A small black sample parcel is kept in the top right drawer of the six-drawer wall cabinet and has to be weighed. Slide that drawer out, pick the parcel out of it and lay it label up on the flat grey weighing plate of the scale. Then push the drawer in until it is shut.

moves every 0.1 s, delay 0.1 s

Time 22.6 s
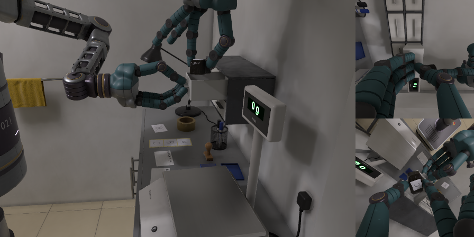C523 R520535456489599506422488562043t500466735i537664706m500538752r463664706e437432385 L501562477599500510500400500000t500512731i537489734m500488734r463489734e405526572

R498502440
R498505441
R498512444
R498520448
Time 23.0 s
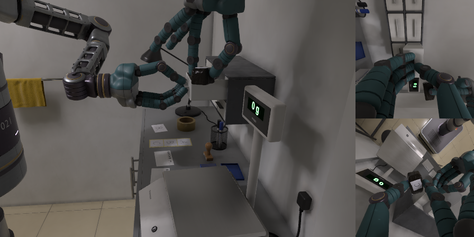C523 R520538429489599507422487562043t500466735i537664706m500538752r463664706e433429370 L501562477599500510500400500000t500512731i537489734m500488734r463489734e405526572

R498532457
R497541466499500501500
R497549477
R497553485
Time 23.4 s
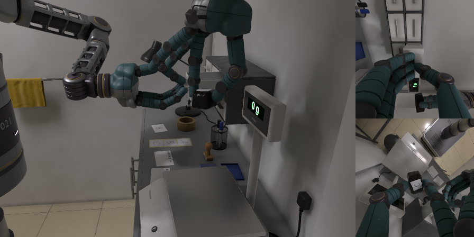C523 R520552415488599506423486562043t500466735i537664706m500538752r463664706e434435362 L501562477599500510500400500000t500512731i537489734m500488734r463489734e405526572

R497555491
R496556494
R496556495
R497556496
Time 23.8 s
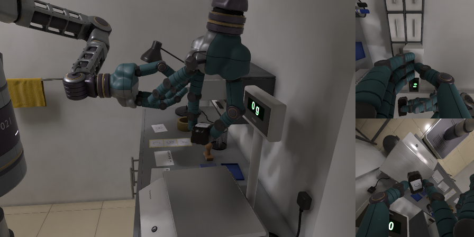C523 R519579411487599506423486562043t500466735i537664706m500538752r463664706e439446360 L501562477599500510500400500000t500512731i537489734m500488734r463489734e405526572

R497555496
R497554496
R497550496
R498544497
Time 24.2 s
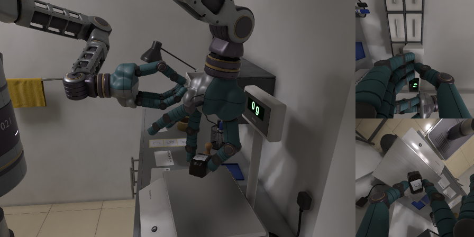C523 R519599410487599506423486562043t500466735i537664706m500538752r463664706e444459360 L501562477599500510500400500000t500512731i537489734m500488734r463489734e405526572

R498535499
R498527500
R498518500
R499512500
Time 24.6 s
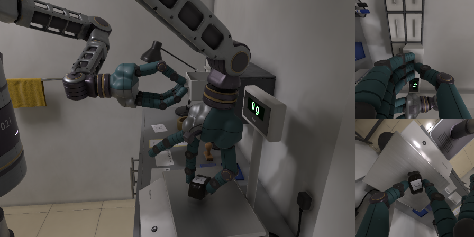C523 R519614409487599506423486562043t500466735i537664706m500538752r463664706e446467361 L501562477599500510500400500000t500512731i537489734m500488734r463489734e405526572

R499507500
R498503500
R498501500
hold
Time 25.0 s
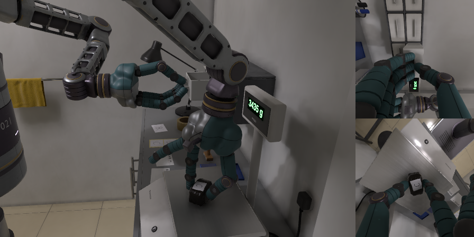C523 R519617409488599506423487562043t500466735i537664706m500537752r463664706e446468361 L501562477599500510500400500000t500512731i537489734m500488734r463489734e405526572

hold
hold
Rt500493499m500499500
Rt500495498m500499500
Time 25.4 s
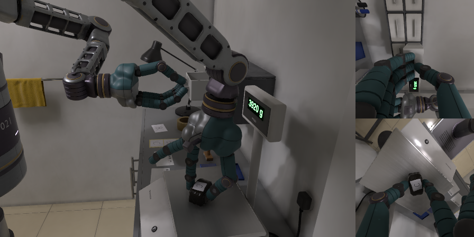C523 R519617409488599506423487562043t500466735i537664706m500537752r463664706e446468361 L501562477599500510500400500000t500512731i537489734m500488734r463489734e405526572

Rt500495498m500499500
Rt500493499m500501500
Rt500489501m500501500
Rt500490500
